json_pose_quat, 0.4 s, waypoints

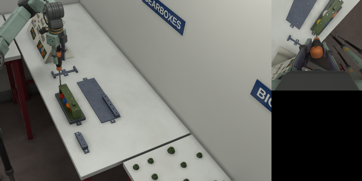R 442 -238 1044, 0 0 -100, -97 -26 0, 31. Base. Camera -321 -1193 1921, 63 41 -66, 61 -79 9
{"arm": {"position": [0.442, -0.238, 1.044], "rotation": [0.001, 0.794, -0.608, -0.001], "gripper": 0.031}, "base": [0.000, 0.000, 0.000]}

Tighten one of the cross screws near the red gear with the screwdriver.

{"arm": {"position": [0.441, -0.237, 1.043], "rotation": [0.000, 0.466, -0.885, 0.001], "gripper": 0.002}}
